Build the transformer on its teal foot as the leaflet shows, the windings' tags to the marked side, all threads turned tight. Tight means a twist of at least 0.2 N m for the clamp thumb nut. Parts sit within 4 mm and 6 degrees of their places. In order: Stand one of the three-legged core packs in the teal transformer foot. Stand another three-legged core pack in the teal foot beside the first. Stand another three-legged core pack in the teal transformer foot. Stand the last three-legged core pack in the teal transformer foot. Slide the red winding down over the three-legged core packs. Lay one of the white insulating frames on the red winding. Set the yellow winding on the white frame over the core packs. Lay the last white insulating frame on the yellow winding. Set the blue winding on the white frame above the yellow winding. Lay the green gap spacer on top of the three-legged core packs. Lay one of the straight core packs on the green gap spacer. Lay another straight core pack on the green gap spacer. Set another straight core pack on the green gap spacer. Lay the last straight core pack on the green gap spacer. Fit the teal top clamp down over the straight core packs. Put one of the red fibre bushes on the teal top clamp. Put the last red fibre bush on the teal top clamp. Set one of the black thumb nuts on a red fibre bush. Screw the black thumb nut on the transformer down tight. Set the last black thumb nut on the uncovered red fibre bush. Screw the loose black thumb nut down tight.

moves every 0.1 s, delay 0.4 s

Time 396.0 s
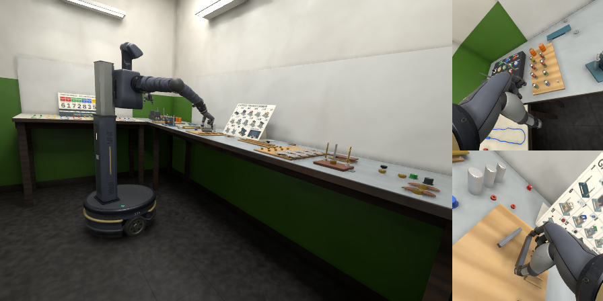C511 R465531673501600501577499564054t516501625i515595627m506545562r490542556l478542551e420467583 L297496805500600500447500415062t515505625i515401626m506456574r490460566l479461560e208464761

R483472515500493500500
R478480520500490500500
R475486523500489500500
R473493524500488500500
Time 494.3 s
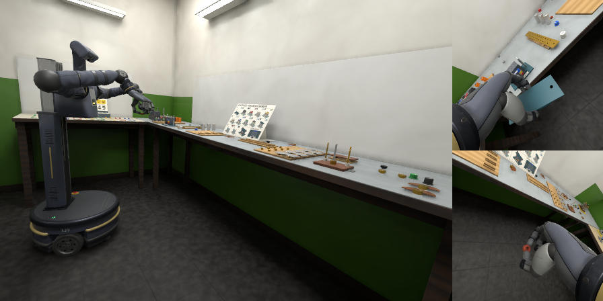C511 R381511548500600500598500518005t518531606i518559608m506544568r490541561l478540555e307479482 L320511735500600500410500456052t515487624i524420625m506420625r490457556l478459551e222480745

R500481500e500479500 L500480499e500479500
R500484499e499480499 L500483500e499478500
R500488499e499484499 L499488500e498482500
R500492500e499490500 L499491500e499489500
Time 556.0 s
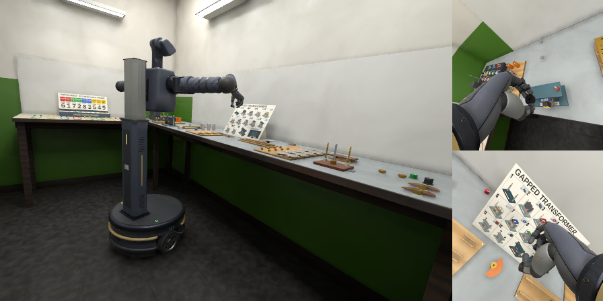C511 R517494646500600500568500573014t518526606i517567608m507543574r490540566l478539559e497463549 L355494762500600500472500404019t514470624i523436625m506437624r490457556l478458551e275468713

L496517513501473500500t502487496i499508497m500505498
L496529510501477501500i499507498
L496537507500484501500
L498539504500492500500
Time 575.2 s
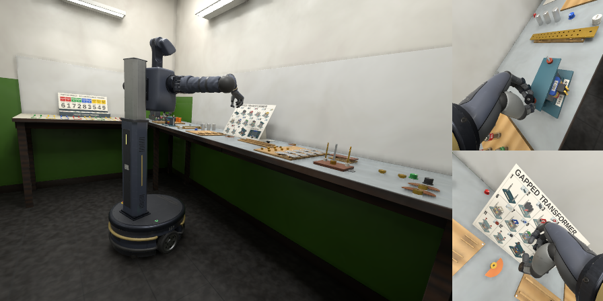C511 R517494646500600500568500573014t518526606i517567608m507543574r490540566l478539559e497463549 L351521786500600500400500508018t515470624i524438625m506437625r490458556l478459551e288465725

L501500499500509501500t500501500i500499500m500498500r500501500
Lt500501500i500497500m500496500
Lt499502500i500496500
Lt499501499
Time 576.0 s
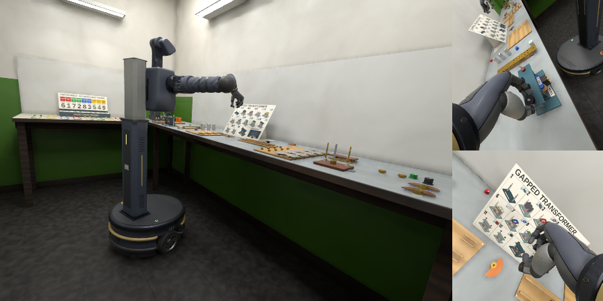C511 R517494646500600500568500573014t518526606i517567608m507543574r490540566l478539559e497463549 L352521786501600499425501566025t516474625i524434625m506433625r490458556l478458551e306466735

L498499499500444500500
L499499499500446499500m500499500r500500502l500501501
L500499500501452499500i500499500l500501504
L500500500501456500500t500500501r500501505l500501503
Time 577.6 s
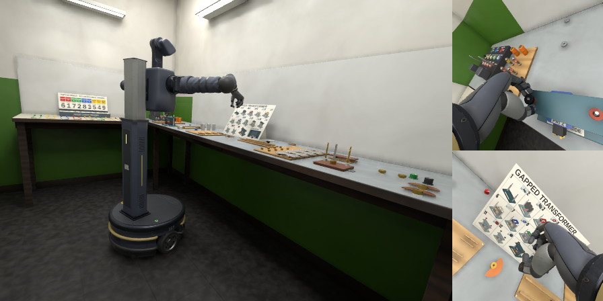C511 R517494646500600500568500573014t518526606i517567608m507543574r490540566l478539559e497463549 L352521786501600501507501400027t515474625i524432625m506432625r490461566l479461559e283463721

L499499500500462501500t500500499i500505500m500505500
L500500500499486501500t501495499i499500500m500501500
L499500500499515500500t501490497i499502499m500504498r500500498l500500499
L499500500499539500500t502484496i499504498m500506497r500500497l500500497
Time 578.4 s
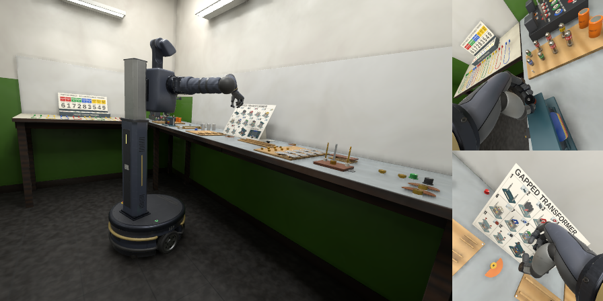C511 R517494646500600500568500573014t518526606i517567608m506543574r490540566l478539559e498464549 L352521786499600501568501427019t515470624i523437625m506437625r490460565l479461558e298462731

L500499500500550500500r500500497l501499498
L500499500500545500500l500500498
L500500500500541499500r500500497l500500498
L500500500500539499500
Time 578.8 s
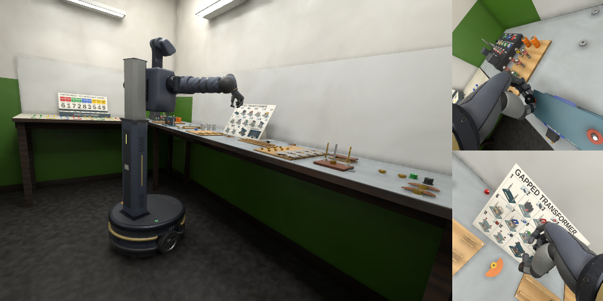C511 R517494646500600500568500573014t518526606i517567608m507543574r490540566l478539559e498463549 L352521786500600500494500400018t516469624i524437625m506436625r490460561l479460555e281464720

L500499501500538499500r499499498l500499498
L500499501500538499500t499491498i499502499m500506498
L500499501500539499500t499489497i499503499e510498510
L500500500501541500500t499487497i499504499m500507498r500499499l500499499
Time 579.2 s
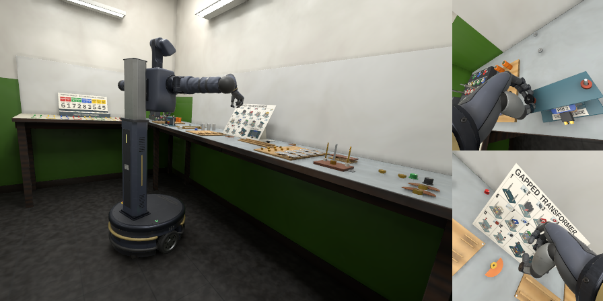C511 R517494646500600500568500573014t518526606i517567608m507543574r490540566l478539559e498463549 L352521786500600500431500427017t515469624i524438625m506436625r491460558l479460553e276465715

L501499500501544500500t499486496i499505499m500507497
Re500501500 L501499500500549500500r500499499e533499527
L501500500499554500500r500498499
L501499500499557500500
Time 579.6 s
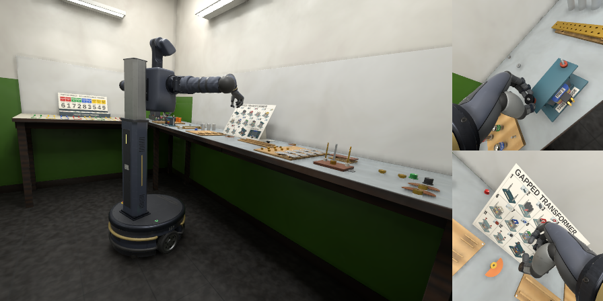C511 R517493646500600500568500573014t518526606i517567608m507543574r490540566l478539559e497463549 L351521786500600500405500469018t515470624i524437625m506436625r490459557l478459551e280464719

L502499499499550500500t499491497i500503499m500505498r500499500
L502499499499530500500t500498500i500501500m500501500r500501500
L501499499500505501500t500501500i500499500m500499500e506497503
L500500499500475501500t499501500i500497500m500497500r500501500
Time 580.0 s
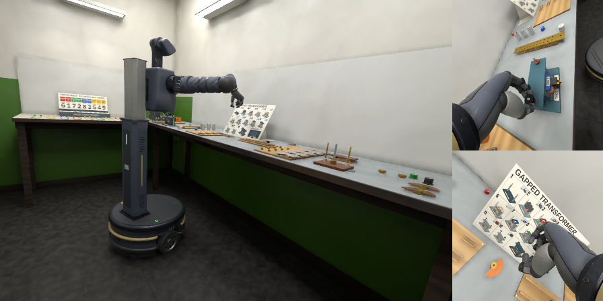C511 R517494646500600500568500573014t518526606i517567608m507543574r490540566l478539559e497463549 L351521786501600499414501552018t515470624i524438625m506437625r490457556l478458551e297465731

L500500499500453501500t499502499i500496500m500495500
L499500499500444500500i500496500m500497500
L499500499500445500500i500499500
L500499499500451500500
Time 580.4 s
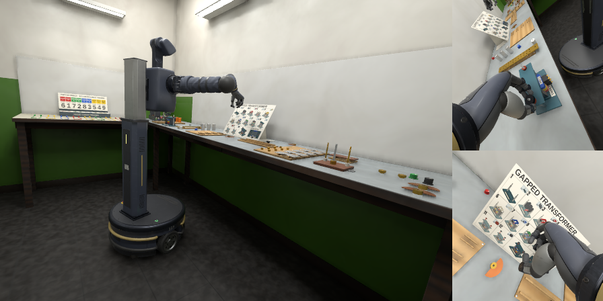C511 R518494646500600500568500573014t518526606i517567608m507543574r490540566l478539559e497463549 L352521786501600500415501552022t515473625i524436625m506436625r490458556l478458551e301465732

L501500499500456500500t500501500i499500500r500502502l500500502
L500500500501459500500i500499500r500501506l500501503
L500500500501461500500r500501505l501502506
L500500500500462499500t501500500m500499500l500501503
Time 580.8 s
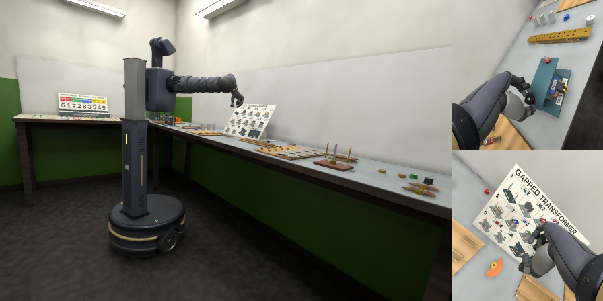C511 R517494646500600500568500573014t518526606i517567608m507543574r490540566l478539559e497463549 L352521786500600500403500477026t514474624i524434625m506432625r490458556l478458551e282464720

L500500500500462499500r500500502l501502503
L500500500500461500500r500500502l501501503
Re500501500 L500499501500459500500l501501503e509496509
L500499501500455500500r500500502l500500502
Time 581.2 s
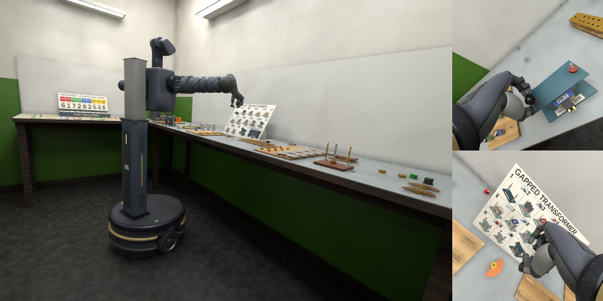C511 R517494646500600500568500573014t518526606i517567608m507543574r490540566l478539559e497463549 L352521786501600500436501423027t515474624i524433625m506432625r490460561l478460556e276464715

L500499501501450500500r500500502
L500501500500447501500i500499500r500500502l500500501e534494527
L500500501500445501500
L500500501500443501500t500496500i500503500m500505500
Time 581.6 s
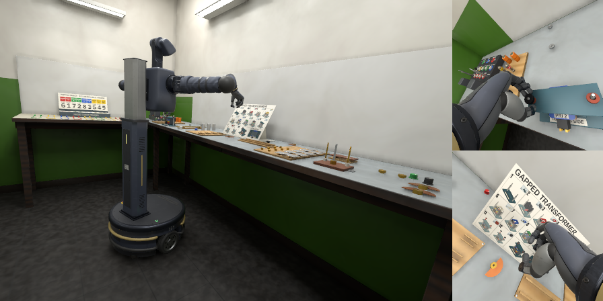C511 R517494646500600500568500573014t518526606i517567608m507543574r490540566l478539559e497463549 L352521786501600501485501401027t515474624i524433625m506432625r490460564l479461558e279463718

L500501499499443500500e548495526
L500501499499458501500t500501500
L500499500i500504500m500505500
L500500499499510500500
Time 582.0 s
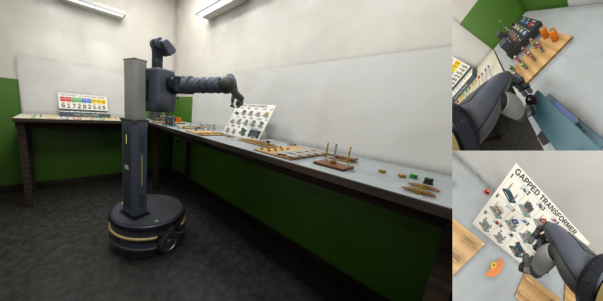C511 R517494646500600500568500573014t518526606i517567608m507543574r490540566l478539559e498463549 L351521787500600502560502420027t515474624i524432625m506432625r490460565l479461559e295462729

L499500499499535499500i500504500m501500500
L500500499499550500500t500496500i499500500m500502499
L501500500500555500500t501490498i499502499m500504498r500500498l500499498
L501500500500556499500t501486497i499505498m500506497r500500497l501500497
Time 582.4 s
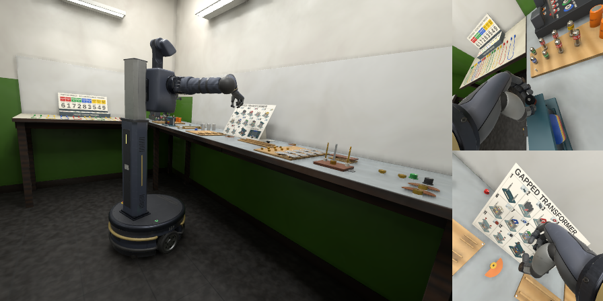C511 R518494647500600500568500573014t518526606i517567608m507543574r490540566l478539559e498464549 L351521787499600501581502441022t515474624i524437625m506437626r490460566l479461559e302461733

L501500499500555499500l501500497e465503471
L501500499500551499500t501488497i499508498m500506498r500500497l501500497
L501500499500545499500r500500497
L501500499500541500500l500500498
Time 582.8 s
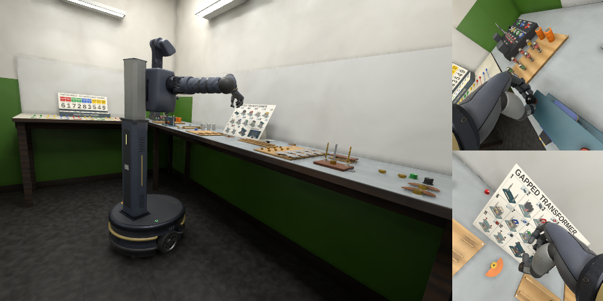C511 R517494646500600500568500573014t518526606i517567608m507543574r490540566l478539559e498464549 L351521786499600500517500401018t515471624i523436625m506439625r490460564l479461558e285463723

L501500499500539500500r500500497l500500498
L501500498500538499500
L501500498499538499500r500499497l500499498
L501500498499539500500
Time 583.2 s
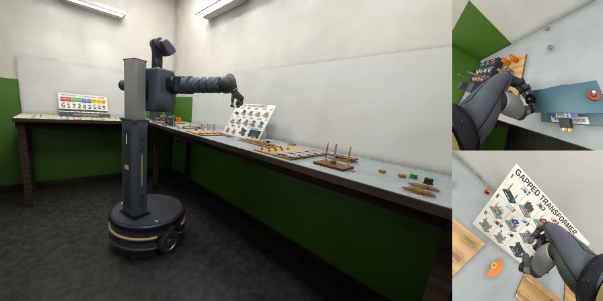C511 R517494646500600500568500573014t518526606i517567608m507543574r490540566l478539559e498463549 L351521787500600501451500413018t515470624i523436625m506439625r491460560l479461555e276464715

L501500498499541500500
L501500498499543500500r499499499l500499499
L501500498499548500500e531498525
L500500498500553500500
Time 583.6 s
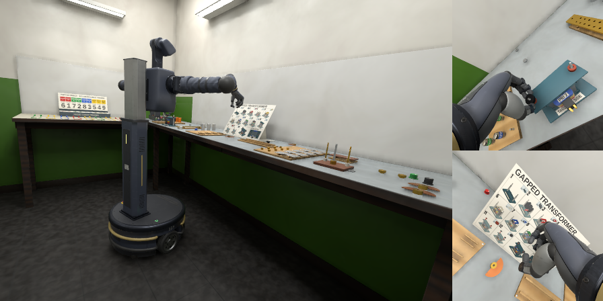C511 R517494646500600500568500573014t518526606i517567608m507543574r490540566l478539559e497463549 L351521787500600501412501453018t515470624i523437625m506439625r491459557l479460552e278464717

L500500498500556500500r500499499l500499499
L500499498499553500500t502491497i499505498m500505498e554502529
L500499498499534500500t501497499i500502499m500502499l501500500
L500500498500514500500t501500500i500499500m500499500r500501501l500501501
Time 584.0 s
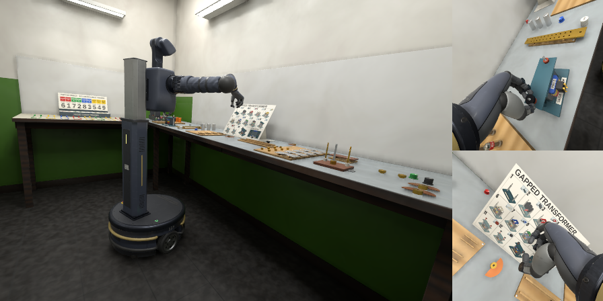C511 R517493647500600500568500573014t518526606i517567608m507543574r490540566l478539559e497462549 L352521787501600500402501520018t515470624i523437625m506439625r490458557l478459552e291464727

Lt499501500i500497500m500496500
Lt500502500i500496500m500495500
Li500496500
hold
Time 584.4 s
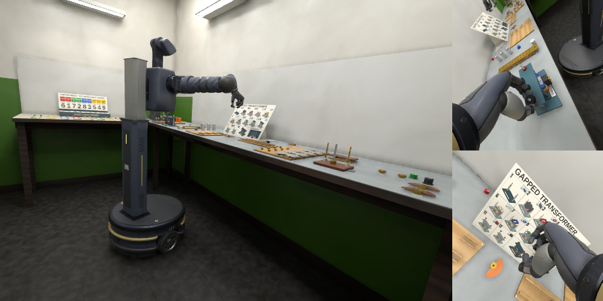C511 R517494647500600500568500573014t518526606i517567608m507543574r490540566l478539559e497463549 L352521786502600499425502566020t515473624i523437625m506439625r490458556l478459551e306465734

L500499501500496501500
L499499501500476501500
L499500500500455500500m500499500
Re500501500 L498500499500445500500m500498500r500500501l501500501e445496469
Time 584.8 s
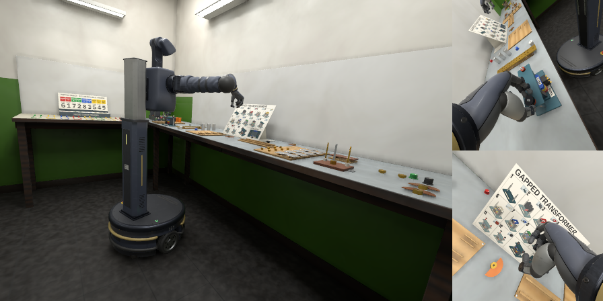C511 R517494646500600500568500573014t518526606i517567608m507543574r490540566l478539559e497463549 L352521786501600499425502566026t515475624i523433625m506435625r490459557l478459552e306465734

L498499499501444500500
L500499499501449499500r500501504l500500503
L501499500501455499500r500501504
L501500500501458499500r500501504l500500503
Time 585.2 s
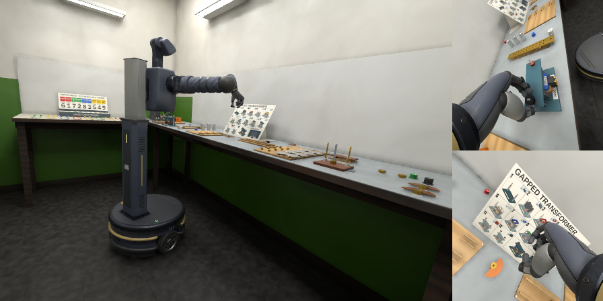C511 R517494646500600500568500573014t518526606i517567608m507543574r490540566l478539559e497463549 L351521786500600499402500518027t515475624i523432625m506434625r490459557l478459552e291464727

L500499500501461499500r500499503
L500499500500462499500r500499503l500500502
L500500500500462500500r500500502
L500500500500461500500r500500502l500500502
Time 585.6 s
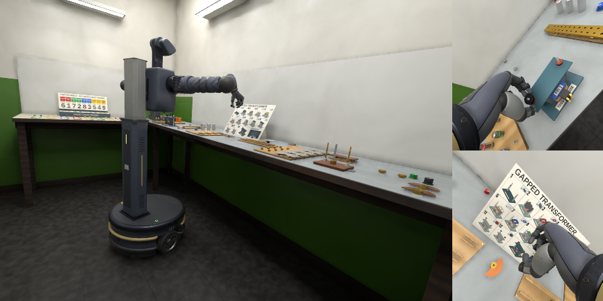C511 R517494646500600500568500573014t518526606i517567608m507543574r490540566l478539559e497463549 L351521786500600500413500451027t515475624i523432625m506433625r490460562l478459555e278464717

L501499501500460500500r500501502l501502503
Re500501500 L500499501500457500500e515495514
L500500501500451500500r500500501
L500499501501447500500
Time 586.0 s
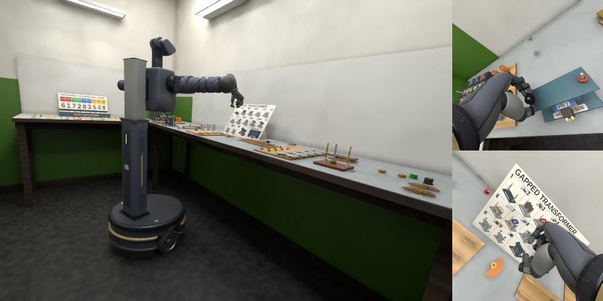C511 R517494646500600500568500573014t518526606i517567608m507543574r490540566l478539559e497463549 L351521786500600501458501409027t515475624i523432625m506433625r490459565l478459558e276464715

L500501500500445501500e539493529
L500501501499444501500t500496500i500504500m500504500
L500500501500443501500
L500500499500454501500e540498520
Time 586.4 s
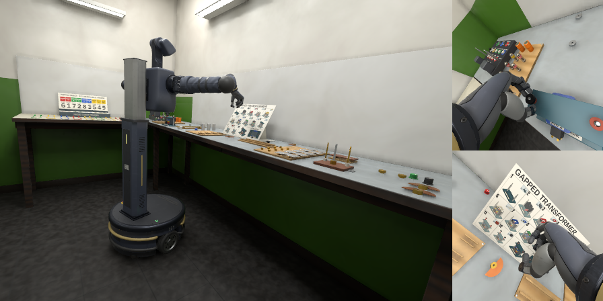C511 R517494646500600500568500573014t518526606i517567608m507543574r490540566l478539559e497463549 L351521786501600501519501402027t515475624i523432625m506433625r490460566l479461560e285462723

L500500499499476501500t500501500i500504500m500504500
L499500500499503500500t501499500i501500500m500500501
L499500500499531500500t501493498i500502499m500502499r500500498l500500498
L499500499499549500500t501488497i499504498m500503498r500500497l501500497
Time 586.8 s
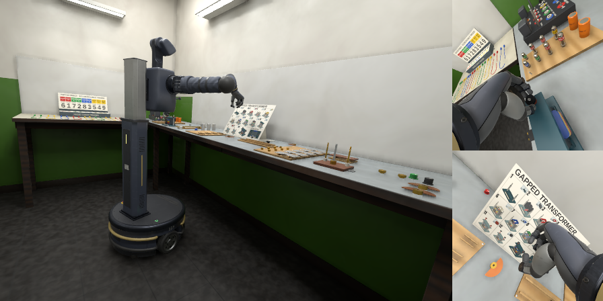C511 R517494646500600500568500573014t518526606i517567608m507543574r490540566l478539559e497463549 L351521786499600502582502443021t515472624i523436625m506436625r490460566l479461560e302461733

L500500499500555500500t500488497i499505499m500504498
L500499500500556499500t500488497i499506498m500505498r500500497l501499497
L500499500500555499500t499489497r500500497
L500500499500552499500t499488497i499507498m500506498l500500498
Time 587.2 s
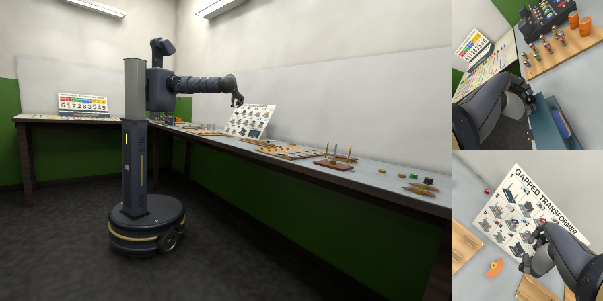C511 R517494646500600500568500573014t518526606i517567608m506543574r490540566l478539559e497463549 L351521786499600500558501419019t516471624i524436625m506438625r490460565l479461558e295461729

L500499499501547500500r500500497l500500498
L500499499500543499500
L500500499500540499500t500489497r500500497l500499498
L500500500500538499500
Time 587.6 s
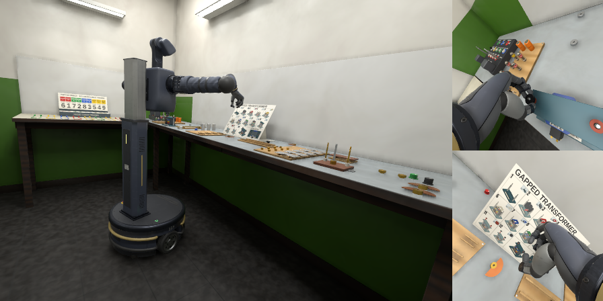C511 R517494646500600500568500573014t518526606i517567608m507543574r490540566l478539559e497463549 L351521786500600500483500401018t515469624i524436625m506437625r490460561l479460555e279464718

L500500499500538499500
Re500501500 L500500499500538500500r499499499l500499498e509496509
L500500499499539500500
L501499499499540499500
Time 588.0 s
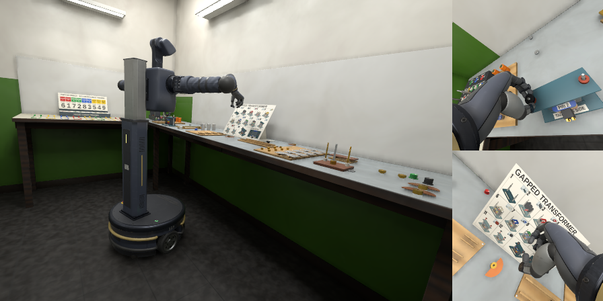C511 R517494646500600500568500573014t518526606i517567608m507543574r490540566l478539559e497463549 L351521786500600501431500428018t515469624i524436625m506437625r491460558l479460553e276464715

L501499499500545499500m500507497r500499499
L500499499500552500500
L500499499500556500500
L500499498500556500500t501490497r500499499
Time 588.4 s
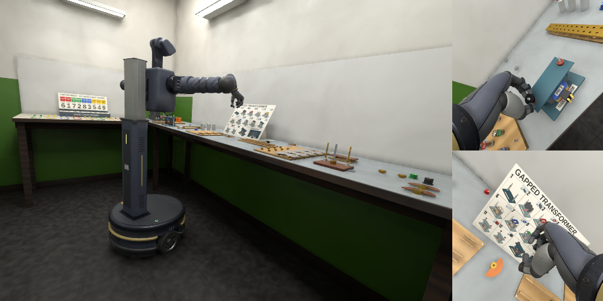C511 R517494646500600500568500573014t518526606i517567608m507543574r490540566l478539559e497463549 L351521786501600500403501477018t514469624i524437625m506437625r490459557l478459551e282463720

L500499498500540500500t500495499i500503499m500503499
L500499498500518500500t500499500i500499500m500499500r500501500
L499500498500488501500t500501500i500497501m500497501r500501501
L499500499500461501500t500501499i500496500m500496500
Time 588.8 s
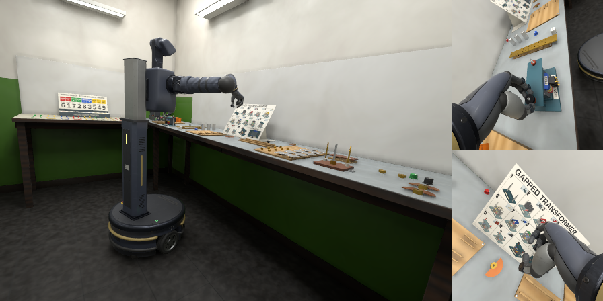C511 R517494647500600500568500573014t518526606i517567608m507543574r490540566l478539559e497463549 L352521786501600500415501553018t514470624i524437625m506437625r490458556l478459551e300465732

L498500499500447500500
L499499500500443500500t501500500m500498500
L500499500501446500500m500498500r500500501l500500501
L500499500501452500500
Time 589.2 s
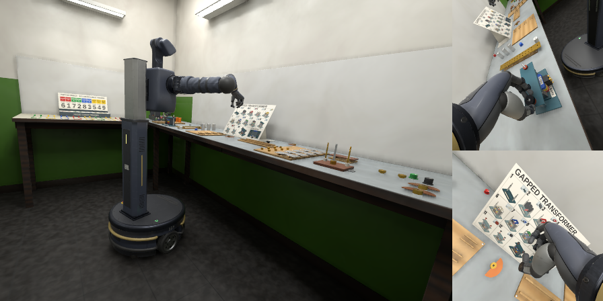C511 R517494646500600500568500573014t518526606i517567608m507543574r490540566l478539559e498463549 L352521786500600499410501544023t513473624i524435625m506435625r490459557l478459551e298465731

L500499500501457499500
L500499500501460499500t500501500r500500502l501502503
L500500499501462499500i500499500r500499504l500501503
L501499499501462500500t501501500r500501506l501502504
